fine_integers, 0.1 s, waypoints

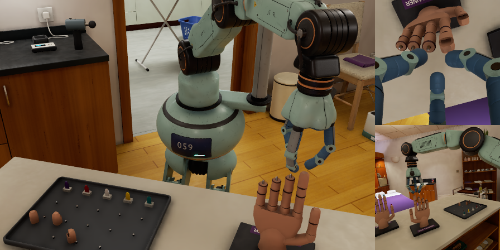R 536 328 269, 1 -2 -100, 82 57 0, 23, tips 0 -21 146, 15 10 145, -17 9 146. Base. Camera 1192 267 684, -85 -21 -48, -25 97 1
53629,32766,26914,14483,27742,-174,2278,0,-2105,14600,1509,974,14525,-1669,942,14572,0,0,0

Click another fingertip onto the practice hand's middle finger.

54397,28111,28314,13832,28123,-248,2806,0,-2205,14700,1909,1074,14625,-1969,1142,14672,-8,32,2
